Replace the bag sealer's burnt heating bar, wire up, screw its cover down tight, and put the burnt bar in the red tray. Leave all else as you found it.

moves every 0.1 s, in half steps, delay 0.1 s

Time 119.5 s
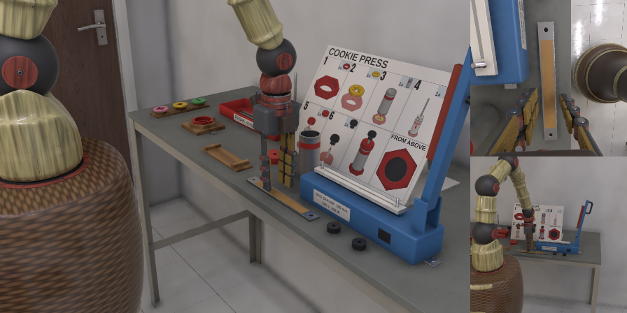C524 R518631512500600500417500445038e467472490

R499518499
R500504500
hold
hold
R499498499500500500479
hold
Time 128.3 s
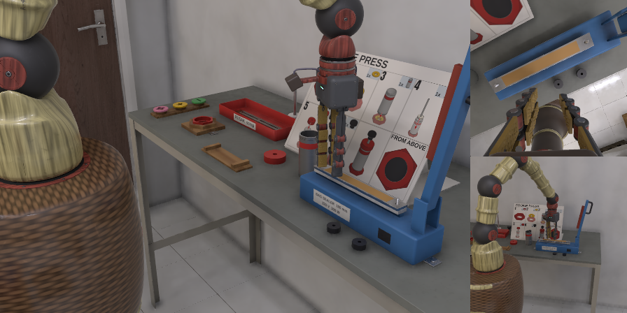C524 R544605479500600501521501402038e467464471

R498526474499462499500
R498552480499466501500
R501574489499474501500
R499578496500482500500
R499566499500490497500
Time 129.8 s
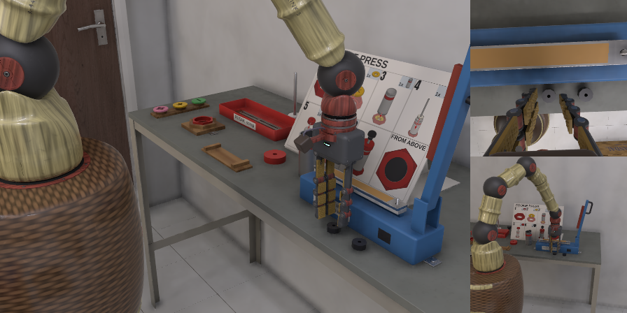C524 R545630473500600500555500417038e480477469

R499522501
R497512500
R497502500
hold
hold
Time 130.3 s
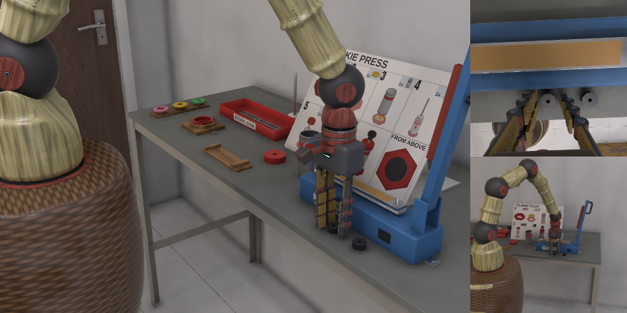C524 R545635473500600500555500417038e483481469

R499496501500500500477
R499498501
hold
hold
Re511496503
hold
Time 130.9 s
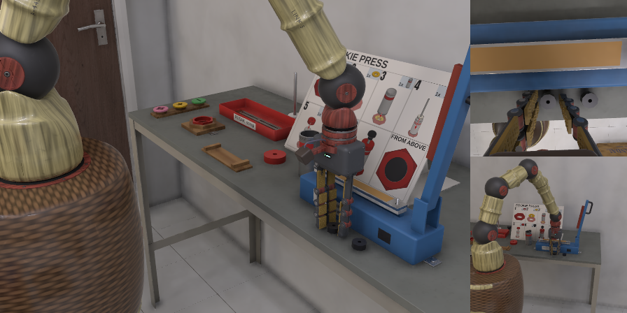C524 R545635473500600500555500417033e483481469

hold
hold
hold
hold
hold
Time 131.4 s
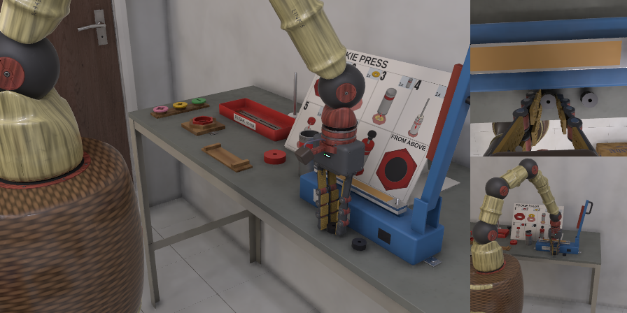C524 R545635473500600500555500417025e483480469

hold
R497484500500498500500
R497470500500494500500
R497448500499482499500
R496434501500470500500
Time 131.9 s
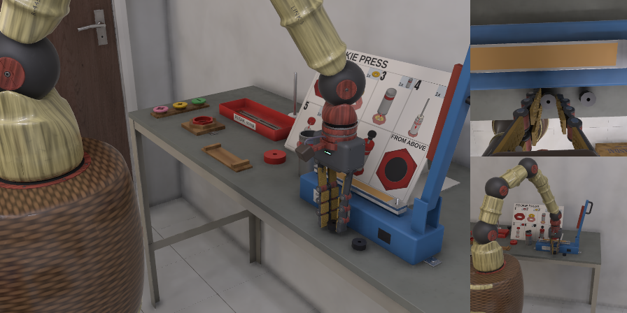C524 R545632473500600500557500418025e482479469

R497422503500464500500
R497422503499462501500
R498426504499462501500
R498436513499462501500
R496448522500462500500
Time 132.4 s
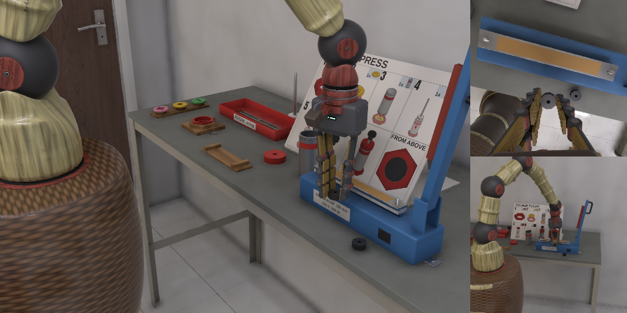C524 R545614474500600500579500439025e473469469

R497460532500462500500
R497472541500462500500
R498480548500462500500
R496486552500462500500
R496490555500462500500
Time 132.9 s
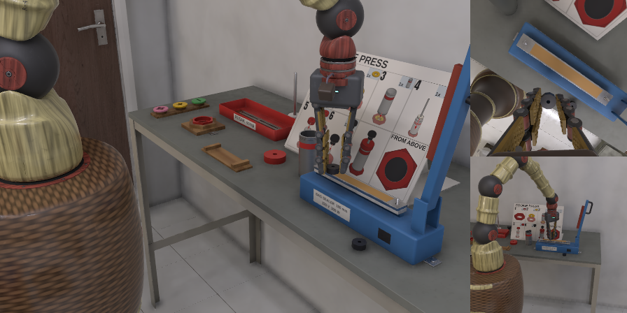C524 R544605482500600500595500469025e468465473

R496492558501462501500
R496492558501462501500
R497490556501462499500
R496492555501462499500
R496494555501464499500
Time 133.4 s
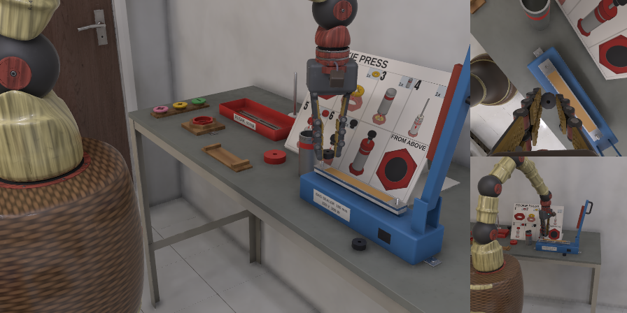C524 R544604497500600500600500503025e467465479

R496504552500466500500
R498518540500474500500
R496532525500482500500
R497532511503490500500
R500522503
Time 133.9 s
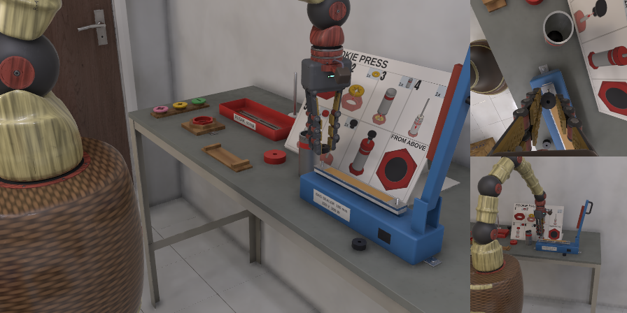C524 R543608509500600499596501529025e469467485

R499508499
hold
hold
hold
R499498499
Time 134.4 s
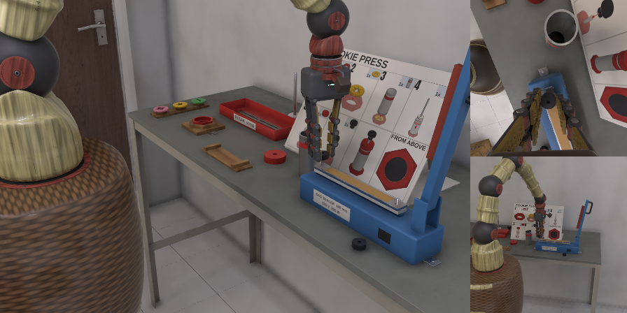C524 R543611509500600500595500531025e471469485

R499502499
R499506499
R499508499
R499508499
R497508500
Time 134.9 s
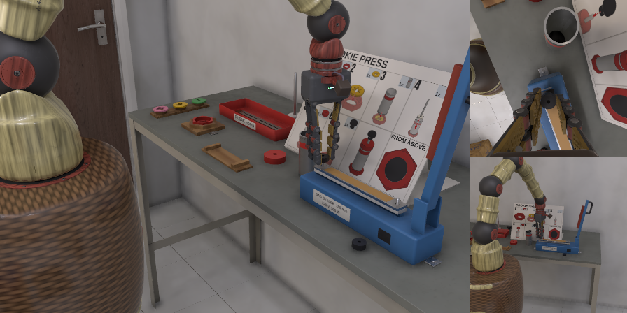C524 R543613509500600500595500531025e472470486

R497506500
hold
hold
R499500499499534499500
R499500499500570500500
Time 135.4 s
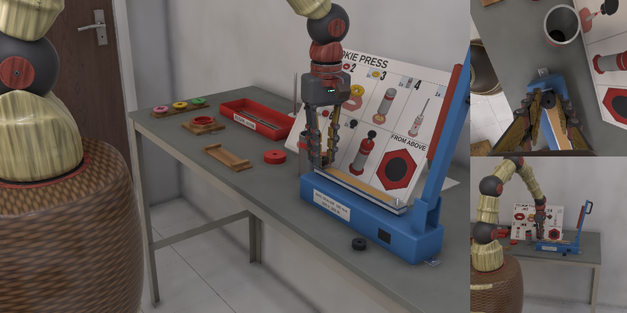C524 R543614509500600500596500529025e472470486

R499500499500596500500
R497500500501606499500
R497500500501610499500
R497500500500610500500
R496500498500610500500
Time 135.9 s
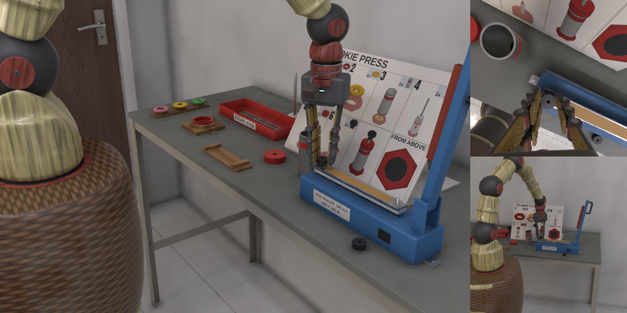C524 R544614509500600500584500445025e472470486

R496500498501610499500
R497500500501610499500
R496500501501610499500
R496500501501612499500
R496500501503612500500
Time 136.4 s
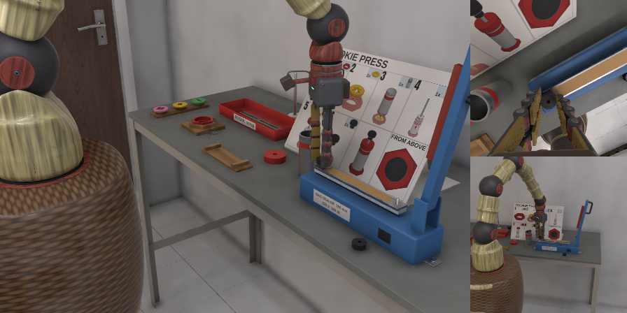C524 R544614509500600499502499400025e472471486

R496500501503610500500
R496500501501610499500
R497500503501610499500
R497500503501610499500
R497500503501610499500
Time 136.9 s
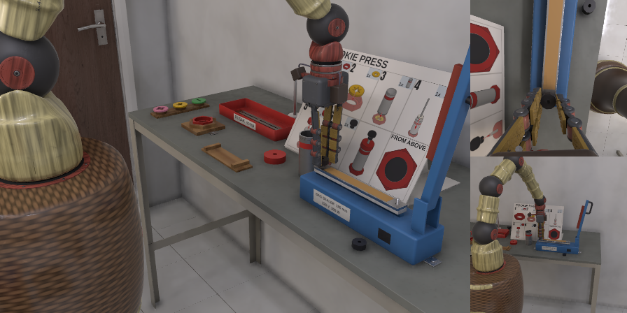C524 R543614508500600499418499443025e472471486

R497500503501612499500
R499500501501612499500
R499500501503610497500
R499500501503610497500
R499500501501608499510
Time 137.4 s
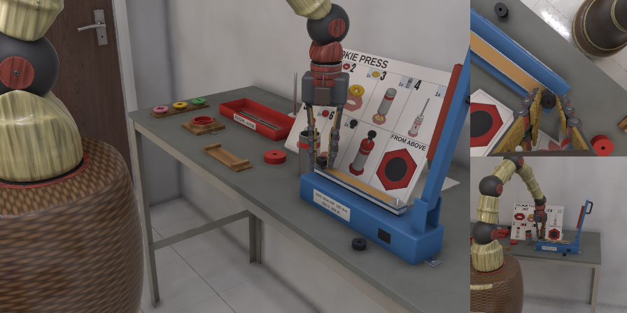C524 R543614508500600500407500536025e472471486

R499500501500590500509
R499500501501566499500
R499500501500536497500
hold
R500498500500502500500
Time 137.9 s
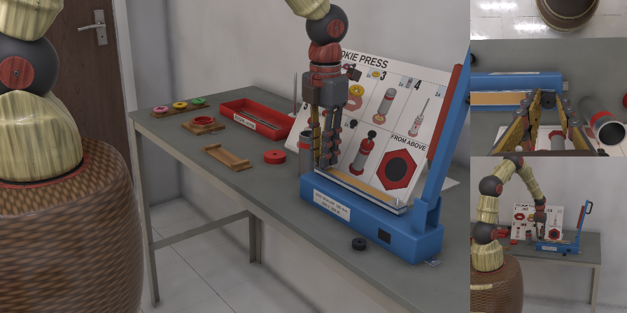C524 R543614509500600500443500582029e472471486

hold
hold
hold
hold
hold
R497498500500464500500
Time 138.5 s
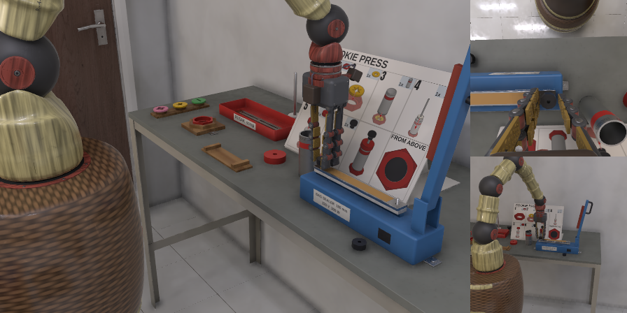C524 R543614509500600500443500582034e472471486

R497498500500428500500
R497496500500404500500
R499496499500396500500
R499496499500390500500
R499496499500388500500
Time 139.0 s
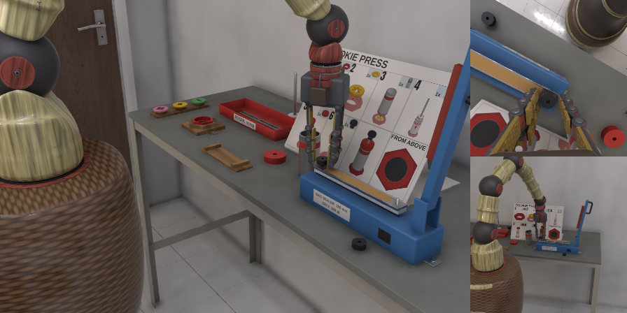C524 R543614509500600500406500534034e472471486

R499496499499388499500
R497496500499390499500
R497498500500390500500
R499496499500390500500
R499496499500390500500
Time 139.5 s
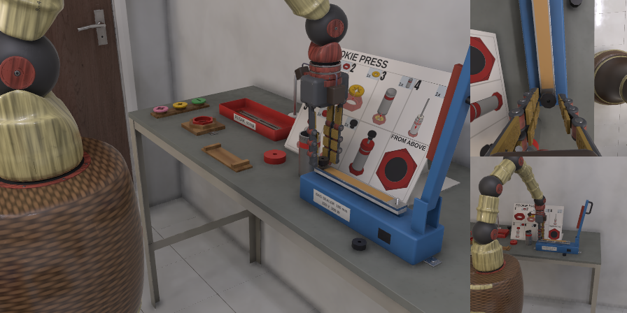C524 R543614509500600500420500440034e472471486

R499496499500388500500
R497498500499388501500
R499498499499390499500
R497496500499390499500
R497496500500388500500
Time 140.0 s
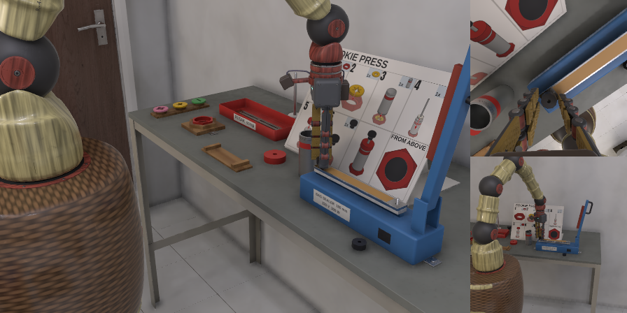C524 R543614509500600500507500400034e472471486

R497496500500388500500
R499498499500390500500
R499496499499390499500
R499498499499390499500
R497496500500388500500
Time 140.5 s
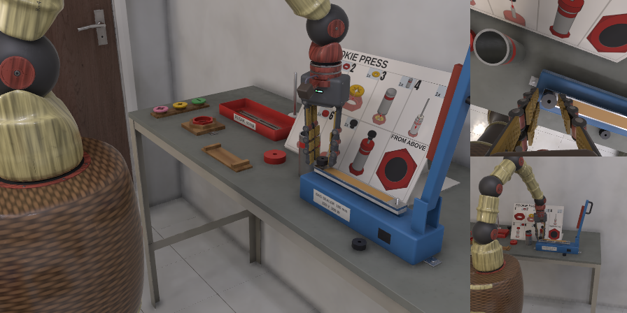C524 R543614509500600500588500452034e472471486

R497498500499388501500
R499496499499390499500
R499496499499390499500
R499496499500390500500
R497496500500388500500
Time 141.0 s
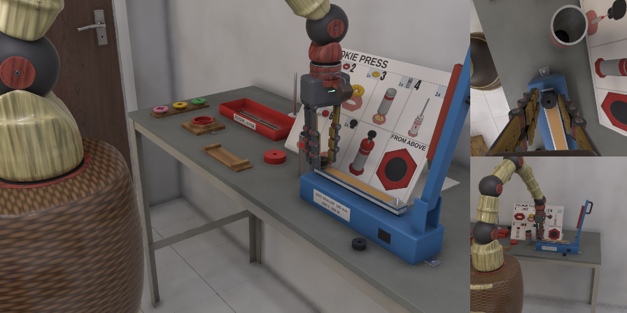C524 R543614509500600500588500547034e472471486

R497498500500388500500
R497496500500392500483
R499496499500412500500
R499496499499436499500
R499498499499464499500
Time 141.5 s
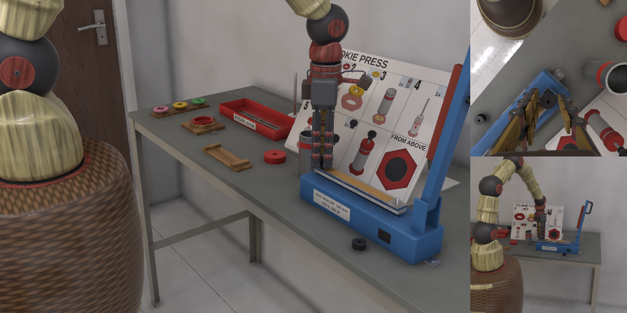C524 R543614509500600500514500599034e472471486

R497498500500492500500
R497496500500534500500
R499496499500570500500
R499496499500594500500
R499498499501606499500
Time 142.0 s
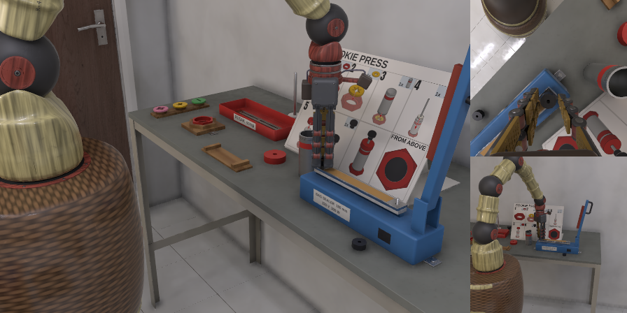C524 R543614509500600500522500598034e472471486

R497498500501610499500
R496498498501610501500
R497498500501610501500
R497498500500612500500
R497498500500612500500
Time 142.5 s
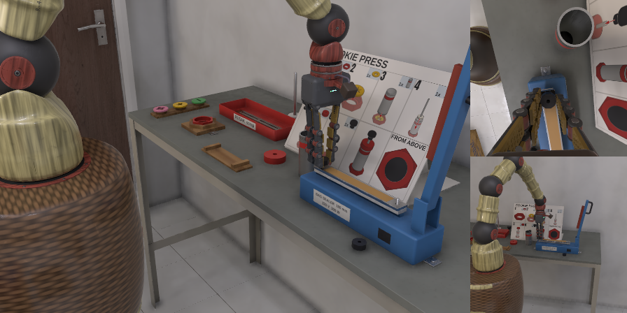C524 R544614509500600500593500537025e472471486

R497498500501612499500
R497498500501610499500
R497498500503610500500
R497498500503612500500
R496498501500612500500
